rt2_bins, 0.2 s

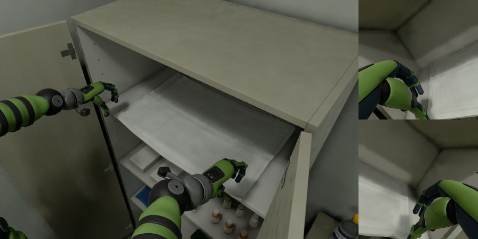R 581 -253 1311, 43 -9 -90, 88 -18 44, 45, tips 15 10 146, 23 71 144, 6 71 144. L 581 263 1313, 43 9 -90, -88 -19 -44, 45, tips 15 -11 146, 23 -71 144, 6 -71 144. Camera 209 -428 1924, 54 50 -68, 66 -75 -3

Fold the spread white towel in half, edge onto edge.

0 132 127 113 126 115 126 157 128 128 128 128 128 128 128 128 128 131 127 113 131 115 128 158 128 128 128 128 128 128 128 128 128
